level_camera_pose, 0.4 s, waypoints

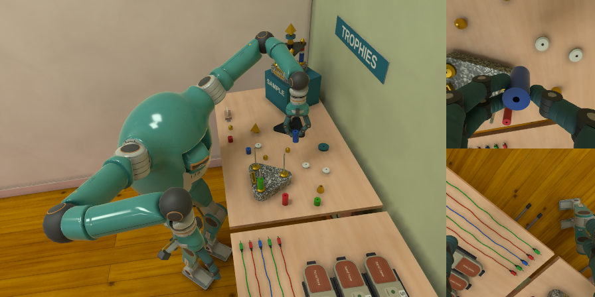R -159 748 413, 1 100 0, -75 0 66, 126, tips 0 -75 146, 12 74 147, -12 74 147. L 213 847 1010, -2 99 -10, 98 0 -20, 17, tips 0 16 145, 12 -18 146, -12 -18 146. Base. Camera 1056, -8 66 74, 99 11 0
R460687353501600500425500566126t500500500i500500500m500500500 L553712503498599490598500480017t500500500i500500500m500500500 B500500500

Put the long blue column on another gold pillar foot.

L535705480494600492580500440003t500489496i500509497m500509497
